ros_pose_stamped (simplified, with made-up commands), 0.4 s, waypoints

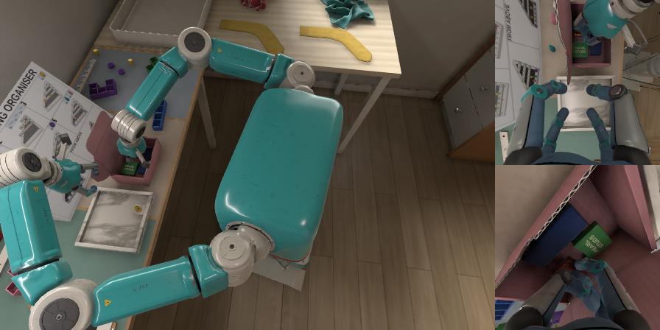R 536 54 805, 34 5 -94, 92 20 34, 0, tips 0 24 80, 4 0 122, 0 -4 97, -49 0 123. L 527 211 943, 6 -31 -95, -55 -80 23, 42, tips 0 27 123, 29 0 123, 0 -29 123, -29 0 123. Base. Camera 15 337 1602, 15 -43 -89, -94 -33 0
right_pose: {position: {x: 0.5363, y: 0.0538, z: 0.8049}, orientation: {x: 0.621, y: 0.764, z: 0.127, w: 0.120}}
right_gripper: {position: 0.0000}
right_thumb: {thumb_x: 0.0000, thumb_y: 0.0238, thumb_z: 0.0803}
right_index: {index_x: 0.0041, index_y: 0.0000, index_z: 0.1215}
right_middle: {middle_x: 0.0000, middle_y: -0.0044, middle_z: 0.0969}
right_ring: {ring_x: -0.0490, ring_y: 0.0000, ring_z: 0.1233}
left_pose: {position: {x: 0.5269, y: 0.2108, z: 0.9426}, orientation: {x: 0.947, y: -0.280, z: 0.071, w: 0.141}}
left_gripper: {position: 0.0418}
left_thumb: {thumb_x: 0.0000, thumb_y: 0.0266, thumb_z: 0.1225}
left_index: {index_x: 0.0292, index_y: 0.0000, index_z: 0.1230}
left_middle: {middle_x: 0.0000, middle_y: -0.0287, middle_z: 0.1232}
left_ring: {ring_x: -0.0295, ring_y: 0.0000, ring_z: 0.1231}
base: {forward: 0.0000, left: 0.0000, turn_left: 0.000}

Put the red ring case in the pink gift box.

right_pose: {position: {x: 0.5400, y: 0.0544, z: 0.7840}, orientation: {x: 0.621, y: 0.764, z: 0.127, w: 0.120}}
right_thumb: {thumb_x: 0.0000, thumb_y: 0.0236, thumb_z: 0.0845}
right_index: {index_x: -0.0028, index_y: 0.0000, index_z: 0.1174}
right_middle: {middle_x: 0.0000, middle_y: -0.0100, middle_z: 0.0878}
right_ring: {ring_x: -0.0387, ring_y: 0.0000, ring_z: 0.1230}
left_pose: {position: {x: 0.5265, y: 0.2109, z: 0.9415}, orientation: {x: 0.947, y: -0.280, z: 0.071, w: 0.141}}
left_gripper: {position: 0.0449}
left_thumb: {thumb_x: 0.0000, thumb_y: 0.0291, thumb_z: 0.1232}
left_index: {index_x: 0.0294, index_y: 0.0000, index_z: 0.1229}
left_middle: {middle_x: 0.0000, middle_y: -0.0288, middle_z: 0.1228}
left_ring: {ring_x: -0.0290, ring_y: 0.0000, ring_z: 0.1227}
base: {forward: -0.0001, left: 0.0000, turn_left: 0.000}
